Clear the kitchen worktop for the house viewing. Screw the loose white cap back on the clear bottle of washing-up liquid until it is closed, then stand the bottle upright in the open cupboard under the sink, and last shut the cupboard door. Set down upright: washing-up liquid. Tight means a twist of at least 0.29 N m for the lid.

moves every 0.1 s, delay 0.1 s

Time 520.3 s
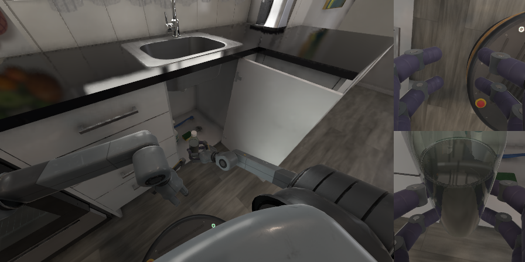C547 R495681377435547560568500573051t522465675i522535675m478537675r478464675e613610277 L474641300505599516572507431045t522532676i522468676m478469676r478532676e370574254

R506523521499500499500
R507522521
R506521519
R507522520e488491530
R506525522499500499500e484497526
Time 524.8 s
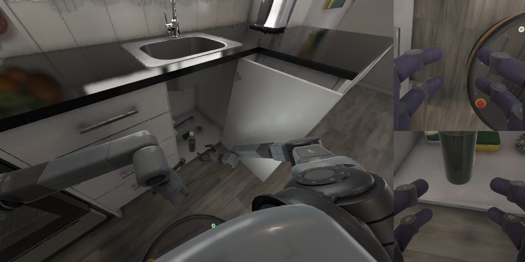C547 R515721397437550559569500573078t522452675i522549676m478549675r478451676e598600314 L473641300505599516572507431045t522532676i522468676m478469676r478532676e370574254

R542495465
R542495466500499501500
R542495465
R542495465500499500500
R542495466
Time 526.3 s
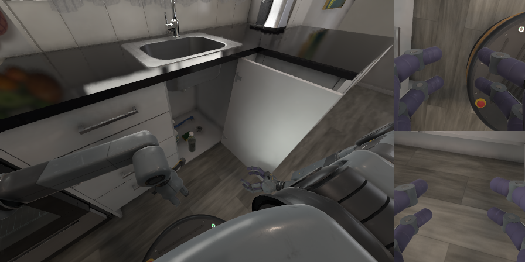C547 R585707337433553552561499579079t522451675i522549676m478549675r478451676e626565297 L474641300505599516572507431045t522532676i522468676m478469676r478532676e370574254

R545487473499496500500
R547488477499496500500
R549490481500496499500
R551490485500496499500
R550490491499496499500
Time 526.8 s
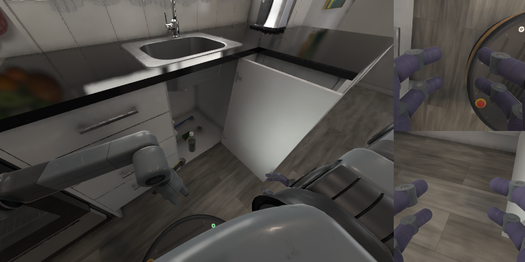C547 R608701325431555547556500583079t522451675i522549676m478549675r478451676e627562296 L474641300505599516572507431045t522532676i522468676m478469676r478532676e370574254

R546493502499496499500
R541496516499497499500
R532498528499497499500
R522499536500497498500
R506500538500498498500
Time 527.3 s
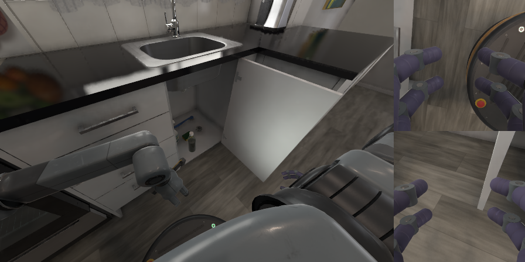C547 R633697330428557540549500587079t522451675i522549676m478549675r478451676e626570296 L473641300505599516572507431045t522532676i522468676m478469676r478532676e370574254

R490500536500499499500
R479500532
R475499527
R476499522
R481500517
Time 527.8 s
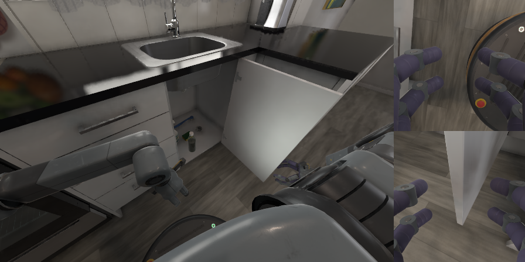C547 R627698347428557539547500588079t522451675i522549676m478549675r478451676e625568298 L474641300505599516572507431045t522532676i522468676m478469676r478532676e370574254

R489500510
hold
hold
hold
R493500495
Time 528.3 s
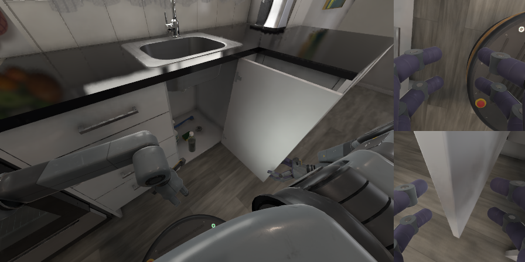C547 R621698351428558539547500588079t522451675i522549676m478549675r478451676e625566298 L473641300505599516572507431045t522532676i522468676m478469676r478532676e370574254

R485500490
R481499487
R480499486
R473500483
R465500480500500500500
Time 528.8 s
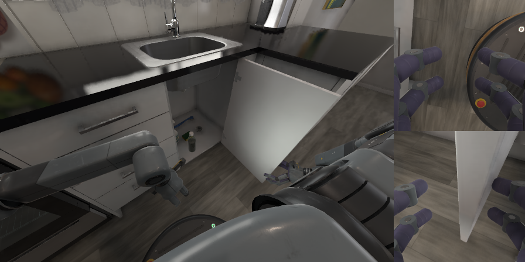C547 R612698346428558539548500588081t522451675i522551676m478549675r478451676e626561298 L473641300505599516572507431045t522532676i522468676m478469676r478532676e370574254

R460500479i500498501
R459500480
R458500482500501501500
R457500484
R456499486
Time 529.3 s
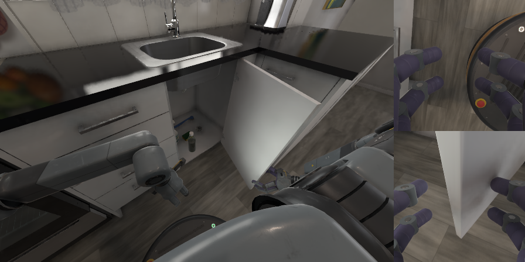C547 R590698335429557541549500587080t522451675i522550676m478549675r478451676e626555298 L473641300505599516572507431045t522532676i522468676m478469676r478532676e370574254

R456499488500500500500
R455500490i500499499
R455500492499501500500i500500499
R454500494
R454500496
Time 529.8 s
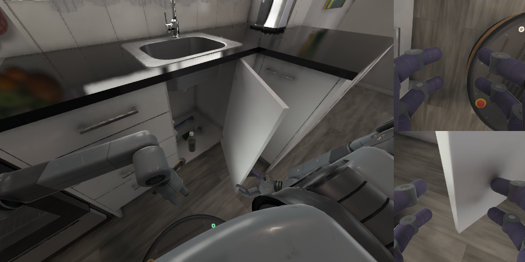C547 R565698330430558541551500586080t522451675i522550676m478549675r478451676e626554298 L474641300505599516572507431045t522532676i522468676m478469676r478532676e370574254

R454499499
R455499501500501500500
R455500503
R455500505
R455500507
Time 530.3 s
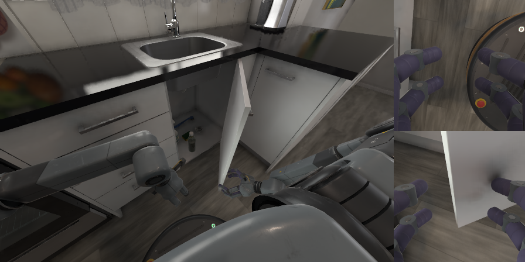C547 R537698331430558542552500586080t522451675i522550675m478549675r478451676e626562299 L473641300505599516572507431045t522532676i522468676m478469676r478532676e370574254

R455500509500501500500
R456499512
R457499514i500499501e491522507
R458500516500501500500
R457500518
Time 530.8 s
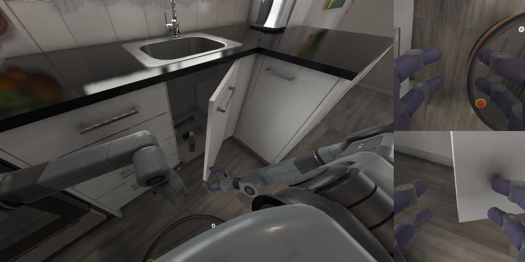C547 R513698339431558543553500585080t522451675i522550676m478549675r478451676e622575302 L474641300505599516572507431045t522532676i522468676m478469676r478532676e370574254

R459500519500501500500
R461499522
R463500522
R465499522500501500500
R471500520
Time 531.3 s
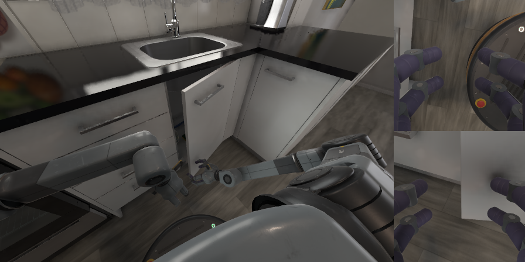C547 R494698349431558544554500584080t522451675i522550676m478549675r478451676e616586304 L474641300505599516572507431045t522532676i522468676m478469676r478532676e370574254

R476500518
R479500518
R480499517
R483500515500501500500
R486500514
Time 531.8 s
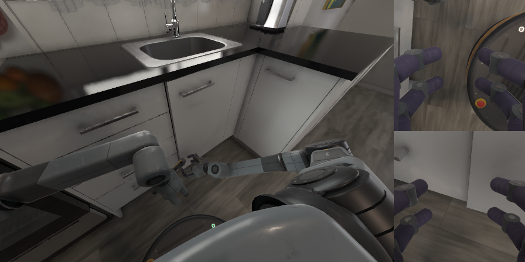C547 R481698360431558544554500584080t522451675i522549676m478549675r478451676e609596307 L474641300505599516572507431045t522532676i522468676m478469676r478532676e370574254

R488500513
R489500511
R490500510
R491499509
R495499506
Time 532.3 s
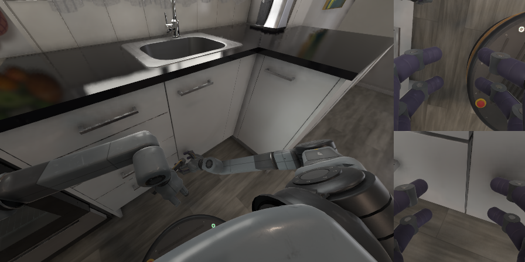C547 R474698366431558544555500584080t522451675i522549676m478549675r478451676e603599310 L474641300505599516572507431045t522532676i522468676m478469676r478532676e370574254

R499500503
Ri500502500
hold
R500499500500500500500i500503500
R505495494
R511492486i500503500
R516489479i500501500
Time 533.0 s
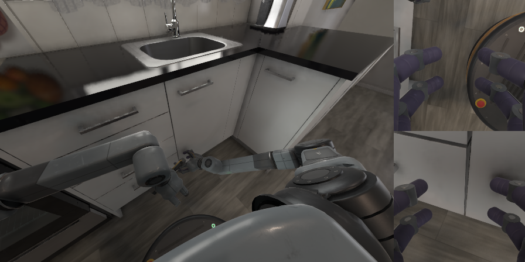C547 R475697366432557545555500583080t522451675i522550676m478549675r478451676e603599310 L474641300505599516572507431045t522532676i522468676m478469676r478532676e370574254

R518487476
R518485475i500499500
R517486475
R515489480
R511492485
